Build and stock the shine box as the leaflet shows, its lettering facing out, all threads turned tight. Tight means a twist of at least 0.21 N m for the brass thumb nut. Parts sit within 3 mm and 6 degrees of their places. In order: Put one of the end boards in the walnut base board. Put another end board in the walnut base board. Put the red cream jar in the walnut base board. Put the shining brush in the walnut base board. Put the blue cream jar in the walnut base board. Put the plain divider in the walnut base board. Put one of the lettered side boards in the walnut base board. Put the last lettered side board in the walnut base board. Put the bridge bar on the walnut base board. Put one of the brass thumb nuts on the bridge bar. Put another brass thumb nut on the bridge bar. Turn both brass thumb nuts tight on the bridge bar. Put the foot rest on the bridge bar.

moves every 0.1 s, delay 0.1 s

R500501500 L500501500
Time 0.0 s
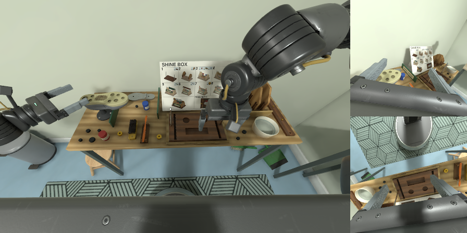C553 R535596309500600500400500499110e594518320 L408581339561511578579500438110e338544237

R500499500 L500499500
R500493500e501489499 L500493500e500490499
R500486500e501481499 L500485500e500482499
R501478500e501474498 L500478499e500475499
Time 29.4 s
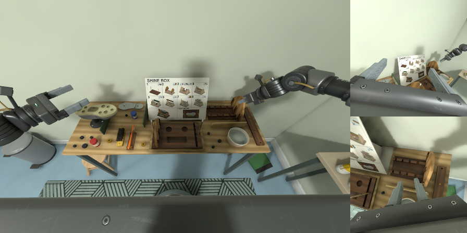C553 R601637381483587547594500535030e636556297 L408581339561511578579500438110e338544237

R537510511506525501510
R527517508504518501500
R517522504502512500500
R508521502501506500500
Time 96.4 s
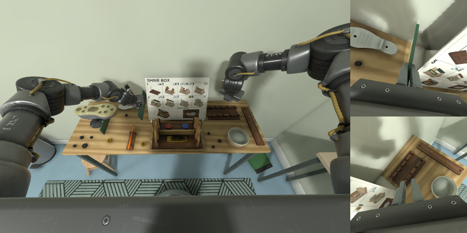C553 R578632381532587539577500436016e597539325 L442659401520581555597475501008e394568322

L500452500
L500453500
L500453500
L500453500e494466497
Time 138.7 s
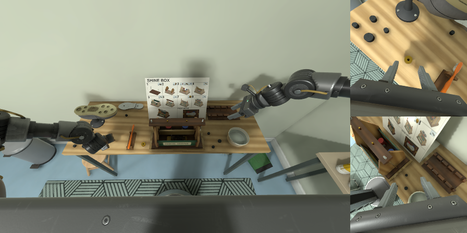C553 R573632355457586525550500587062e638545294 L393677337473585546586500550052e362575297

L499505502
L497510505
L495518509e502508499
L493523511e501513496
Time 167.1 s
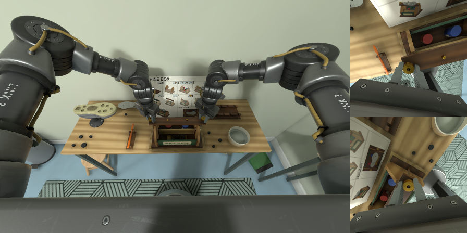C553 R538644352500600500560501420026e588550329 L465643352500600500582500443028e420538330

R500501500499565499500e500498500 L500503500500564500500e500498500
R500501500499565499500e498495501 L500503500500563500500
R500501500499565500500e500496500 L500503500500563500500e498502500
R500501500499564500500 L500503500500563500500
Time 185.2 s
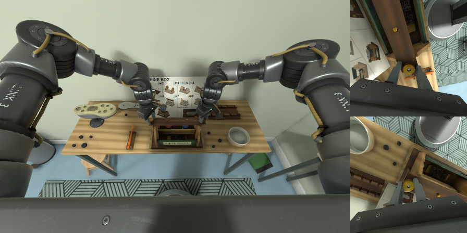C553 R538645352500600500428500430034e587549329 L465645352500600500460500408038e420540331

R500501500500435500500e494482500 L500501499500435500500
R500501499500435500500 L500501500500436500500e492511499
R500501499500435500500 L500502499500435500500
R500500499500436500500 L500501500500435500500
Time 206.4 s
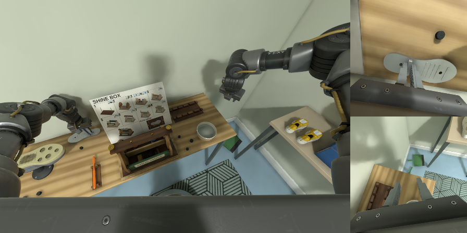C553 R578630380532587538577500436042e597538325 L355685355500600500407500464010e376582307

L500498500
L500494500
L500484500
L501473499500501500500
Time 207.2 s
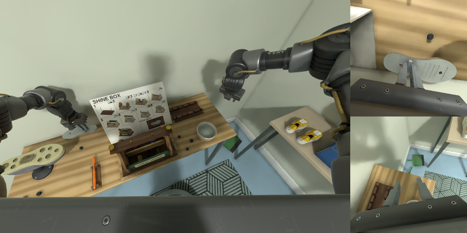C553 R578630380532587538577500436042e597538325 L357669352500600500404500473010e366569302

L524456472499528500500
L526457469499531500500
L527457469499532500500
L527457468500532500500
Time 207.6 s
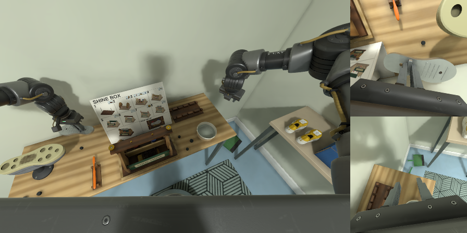C553 R578630380532587538577500436042e597538325 L366652342500600500401500512010e355555291

L527460470500532500500
L528464472499532500500
L530469476499532500500
L531476481499532501500e501484499
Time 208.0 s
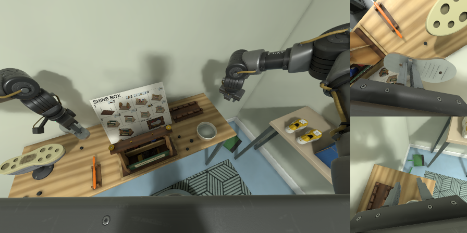C553 R578630380532587538577500436042e597538325 L377636330500600500415500553010e349547282

L533481485500533501500e505478505
L535485487500533500500e508480510
L534486488499532500500e509483512
L534486488499533500500e509486513
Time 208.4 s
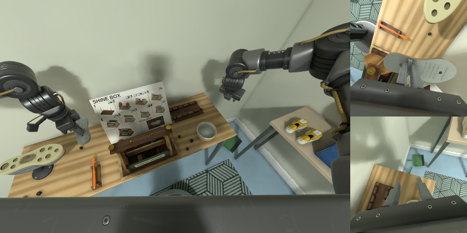C553 R578630380532587538577500436042e597538325 L390628324500600500447500585010e350541282

L534486488500532500500e511486514
L534486488501532500500e512484514
L535487488500532500500e516477517
L535488489500532500500e519476519
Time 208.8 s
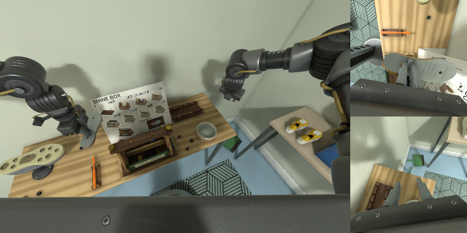C553 R578630380532587538577500436042e597538325 L403623319500600500489499599010e354535288

L535492493500532500500e522481522
L537498496500532500500e524487526
L538505501500532500500e529495531
L540511505501532499500e532498532
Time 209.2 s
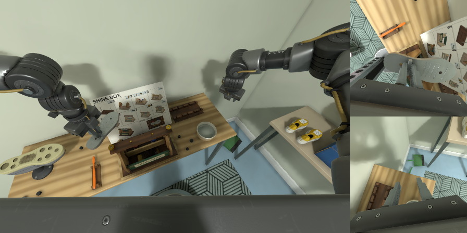C553 R578630380532587538577500436042e597538325 L417620316499600500533500594010e363529298

L541515507501532499500
L540516507501531500500
L540516507500531500500
L539516507500530499500
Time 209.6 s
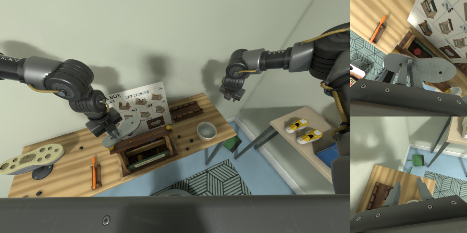C553 R578630380532587538577500436042e597538325 L433626319499600500571500571010e378530311

L535517507501527499500
L527519505501521499500
L517518503501514499500
L509514501500507499500
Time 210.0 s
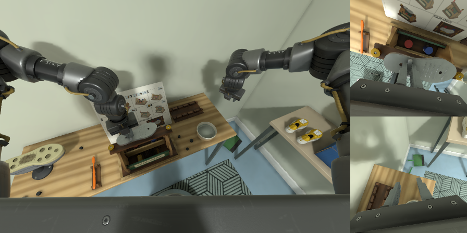C553 R578630380532587538577500436042e597538325 L446633321500600500591500542010e391536321

L503508500
L500504500500501500500
L500501500
L500500500501500499500
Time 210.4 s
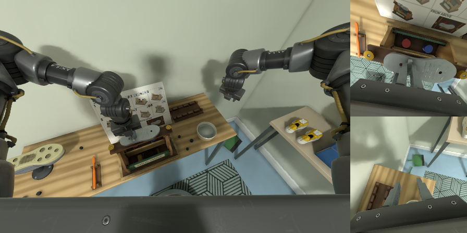C553 R578630380532587538577500436042e597538325 L447636322500600500592500538010e394540323

hold
hold
hold
hold
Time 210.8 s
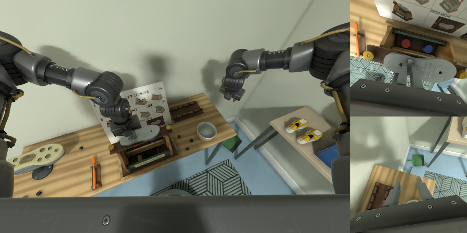C553 R578630380532587538577500436042e597538325 L447636322501600501592499538010e393540323

hold
L501500499
L501501499
L501504499
L501506499
L501508499e503499501
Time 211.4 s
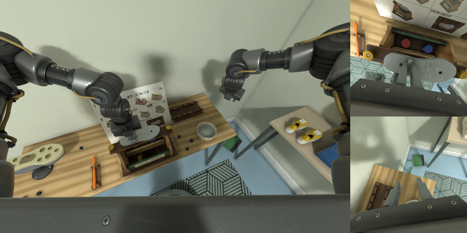C553 R578630380532587538577500436042e597538325 L448637321501600501592499538010e394540323

L500508499e501500500
L500508499
L500508499
L500506500
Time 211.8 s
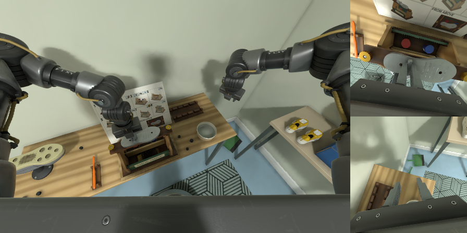C553 R578630380532587538577500436042e597538325 L448640321501600501592499538010e394542324

L500504500
hold
hold
hold
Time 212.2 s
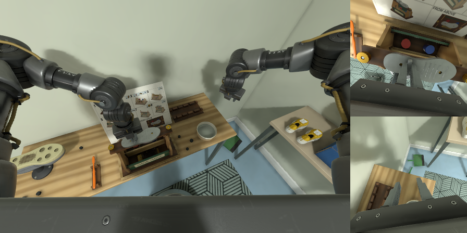C553 R578629380532587538577500436042e597538325 L448641321501600501592499538010e394543324

L500503500499500500514
hold
hold
L500502500
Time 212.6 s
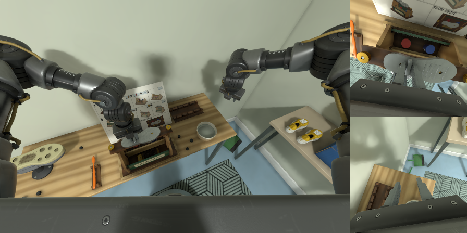C553 R578629380532587538577500436042e597538325 L448642321501600500592499538024e394543324

hold
hold
L500498500
L500494500
L500488500
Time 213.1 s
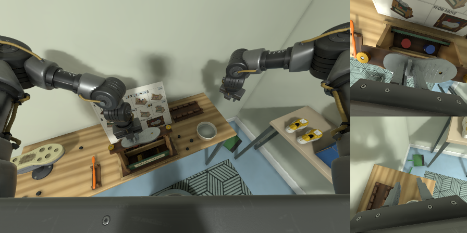C553 R578629380532587538577500436042e597538325 L448641321501600500592499538024e394543324

L500481500
L500471500
L500464499
L500459499e497461490
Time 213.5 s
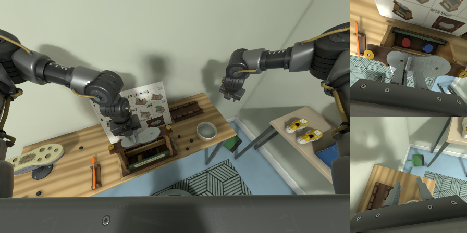C553 R578629380532587538577500436042e597538325 L448634321501600500592499538024e393537322

L500457500e497459488
L500460500
L500466500
L500476500
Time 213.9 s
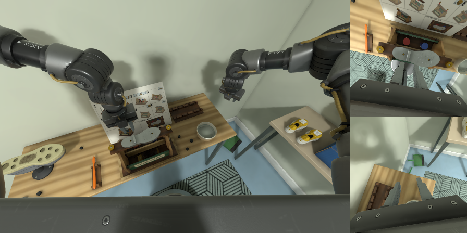C553 R578630380532587538577500436042e597538325 L448617321501600500592499538024e392524319

L500485500
L500494500
hold
hold
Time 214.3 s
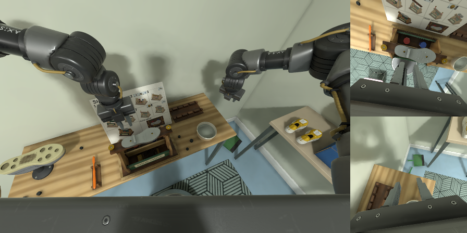C553 R578630380532587538577500436042e597538325 L448610321501600500592499538024e391518316

hold
hold
hold
hold
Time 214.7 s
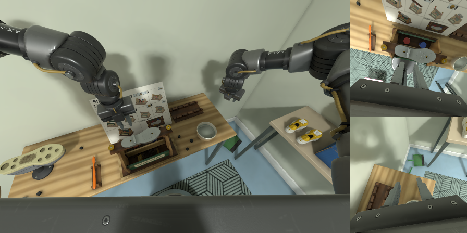C553 R578630380532587538577500436042e597538325 L448610321501600500592499538024e391518316

hold
hold
hold
hold
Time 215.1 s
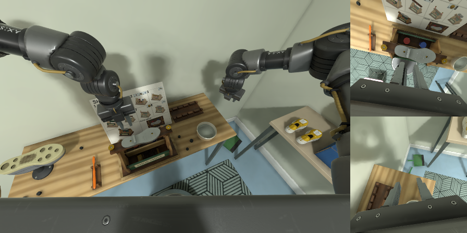C553 R578630380532587538577500436042e597538325 L448610321501600500592499538024e391518316

done
